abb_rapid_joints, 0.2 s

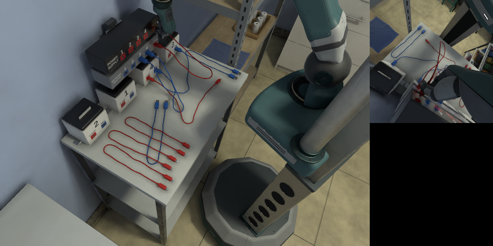R joints -25 30 93 53 -170, 582 218 241, 63 18 -76, -73 -19 -65, 0, tips 43 53 113, 19 47 121, 5 40 64. Torso joints 714. Base. Camera -109 656 841, 42 -38 -82, -61 -79 5
MoveAbsJ [-24.7,29.9,92.9,53.4,-170.4], vmax, fine, tool0;
g_MoveTo 0.0;
Set_thumb [43.1,53.4,113.3];
Set_index [19.5,47.2,121.1];
Set_middle [5.0,39.8,63.9];
Set_torso [714.2];
Set_base [0.0,0.0,0.0];

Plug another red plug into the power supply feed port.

MoveAbsJ [-24.6,31.5,90.7,53.8,-170.6], vmax, fine, tool0;
Set_thumb [25.8,54.6,116.7];
Set_index [20.1,40.8,117.6];
Set_middle [5.0,39.4,64.4];
Set_base [0.2,0.0,0.0];
